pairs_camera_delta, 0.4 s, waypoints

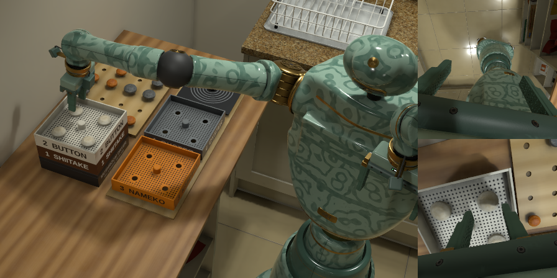R -376 -108 1722, -17 66 73, 36 -65 67, 46. L 368 123 1243, -5 70 71, -78 -46 41, 110. Base. Camera 1327, 5 -71 -71

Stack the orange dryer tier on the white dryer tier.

R: position x=+134 y=+64 z=-51 rotation rx=-1.7 ry=+3.0 rz=-3.0 | L: position x=+0 y=+0 z=+0 | base forward=+0 left=+0 turn_left=+0.0
